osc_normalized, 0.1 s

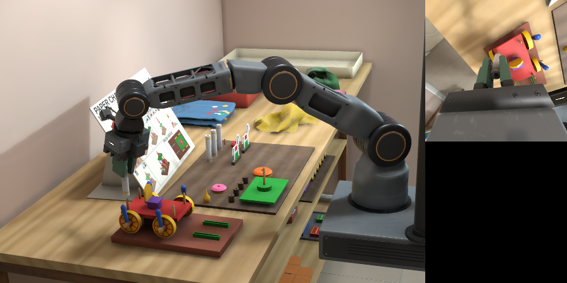R 632 273 179, 26 -11 -96, -38 -92 0, 15. Base. Camera -94 1675 815, 31 -88 -35, -95 -32 -5

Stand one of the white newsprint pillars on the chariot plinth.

[-0.003, -0.006, -0.019, 0.007, 0.012, 0.000, 0.75, 0.000, 0.000, 0.000]
